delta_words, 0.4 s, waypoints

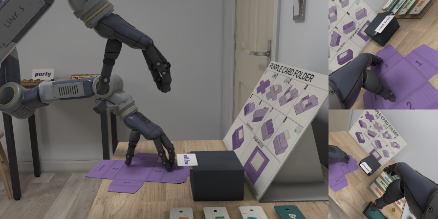R -63 102 648, 0 100 0, 96 0 30, 96, tips 15 -12 123, 21 106 124, 4 106 125, -13 107 122, -28 104 102. L -52 346 875, 1 100 0, -94 1 33, 96, tips 15 12 123, 21 -106 124, 4 -106 125, -13 -107 122, -28 -104 102. Base. Camera 363, 0 22 98, 100 2 0

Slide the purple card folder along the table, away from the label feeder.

R right 0 tipaway 0 L down 4 away 1
